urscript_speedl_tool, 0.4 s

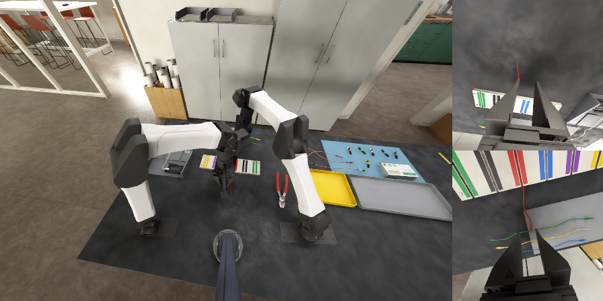R 73 557 542, -9 99 14, -98 -11 14, 30. L -8 558 290, 3 100 2, -99 2 14, 30. Camera 641, 0 76 65, 100 0 0

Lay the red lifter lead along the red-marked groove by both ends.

speedl(in_tool([0.036, -0.028, -0.075, 0.00, 0.00, 0.00]), a=5) # right
rq_move(153) # right
speedl(in_tool([0.006, 0.054, -0.060, 0.00, -0.01, 0.00]), a=5) # left
rq_move(153) # left
